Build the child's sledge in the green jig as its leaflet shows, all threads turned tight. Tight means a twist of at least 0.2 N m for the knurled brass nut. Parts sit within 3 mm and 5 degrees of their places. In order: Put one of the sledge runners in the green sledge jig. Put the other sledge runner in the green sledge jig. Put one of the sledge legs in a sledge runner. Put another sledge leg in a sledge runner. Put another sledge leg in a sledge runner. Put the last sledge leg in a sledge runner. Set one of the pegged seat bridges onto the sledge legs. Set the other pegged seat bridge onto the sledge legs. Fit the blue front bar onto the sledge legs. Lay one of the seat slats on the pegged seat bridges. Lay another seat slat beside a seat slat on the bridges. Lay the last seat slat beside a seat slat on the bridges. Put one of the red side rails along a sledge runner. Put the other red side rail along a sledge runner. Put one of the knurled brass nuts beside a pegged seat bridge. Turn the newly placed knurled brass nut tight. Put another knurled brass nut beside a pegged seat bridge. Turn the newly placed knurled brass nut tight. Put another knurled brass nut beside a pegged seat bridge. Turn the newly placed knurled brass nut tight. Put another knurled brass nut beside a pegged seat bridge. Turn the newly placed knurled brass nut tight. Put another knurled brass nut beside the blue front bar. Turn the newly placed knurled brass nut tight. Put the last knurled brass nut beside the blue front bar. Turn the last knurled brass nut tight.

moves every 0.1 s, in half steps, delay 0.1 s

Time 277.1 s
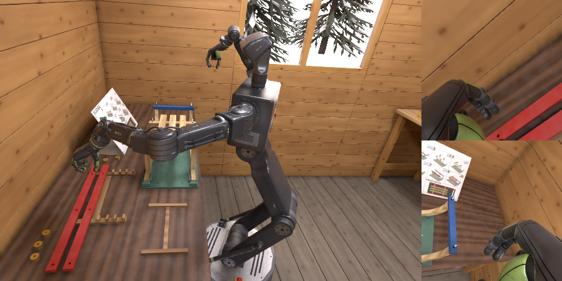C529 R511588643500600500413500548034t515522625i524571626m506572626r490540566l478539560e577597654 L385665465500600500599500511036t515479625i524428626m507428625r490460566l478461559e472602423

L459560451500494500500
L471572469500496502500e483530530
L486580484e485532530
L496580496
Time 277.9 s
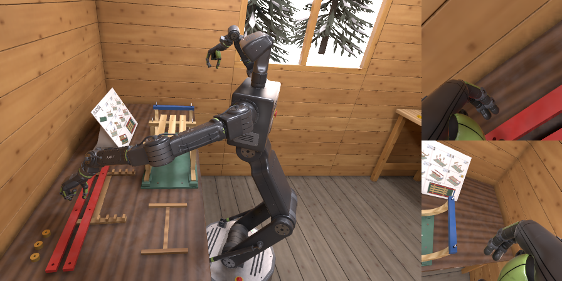C529 R511588643500600500413500548034t515522625i524571626m506572626r490540566l478539560e578597653 L376692455500600500599500514036t515479625i524428626m507428625r490460566l478461559e468615433

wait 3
L502498500
L502498502
hold
hold
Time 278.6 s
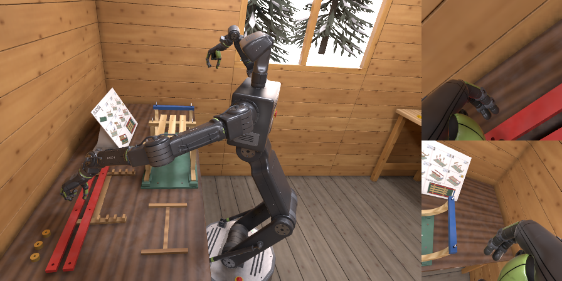C529 R511588643500600500413500548034t515522625i524571626m506572626r490540566l478539560e578597653 L376692456500600500599500514036t515479625i524428626m507428625r490460566l478461559e467615434

hold
L502514498
L500532498500498500500
L500540500
L500536502
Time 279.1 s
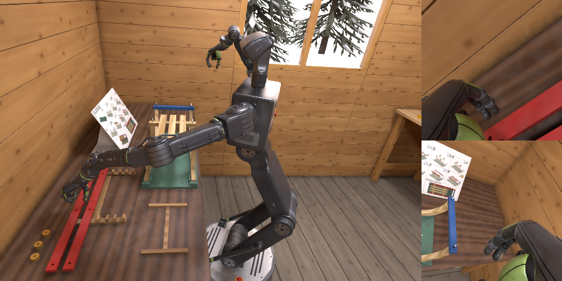C529 R511588643500600500413500548034t515522625i524571626m506572626r490540566l478539560e578597653 L376695455500600500599500515036t515479625i524428626m507428625r490460566l478461559e467617435

L500532500
L502526500
L502514498
hold
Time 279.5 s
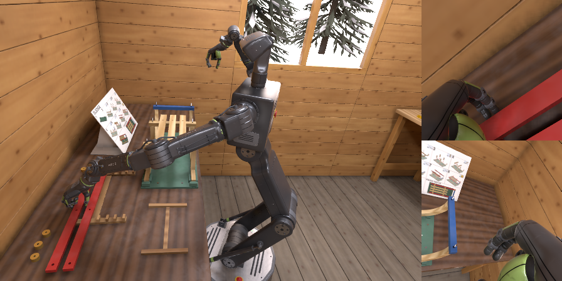C529 R511588643500600500412500548034t515522625i524571626m506572626r490540566l478539560e578597653 L376703456500600500599500515035t515478625i524428626m507428625r490460566l478461559e466622439

hold
Lt500494500i500506500m500505500
hold
Lt500494500i500506500m500505500
